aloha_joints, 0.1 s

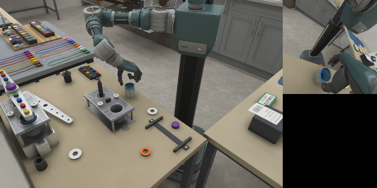R joints 92 77 -99 122 124 -88 -98, 305 -230 890, -1 0 -100, -76 65 1, 62, tips 15 8 124, 24 85 125, 6 85 126, -10 40 66, -21 39 59. Torso joints 623. Base. Camera 1062 175 1458, -73 -33 -60, -40 91 -1
[1.597, 1.350, -1.726, 2.123, 2.159, -1.536, -1.702, 0.64, 0.015, 0.008, 0.124, 0.024, 0.085, 0.125, 0.006, 0.085, 0.126, -0.010, 0.040, 0.066, -0.021, 0.039, 0.059, 0.623, 0.000, 0.000, 0.000]

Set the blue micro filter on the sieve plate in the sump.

[1.586, 1.348, -1.730, 2.120, 2.149, -1.525, -1.707, 0.64, 0.015, 0.009, 0.124, 0.024, 0.085, 0.125, 0.006, 0.086, 0.126, -0.010, 0.040, 0.065, -0.021, 0.039, 0.059, 0.623, 0.000, 0.000, 0.000]
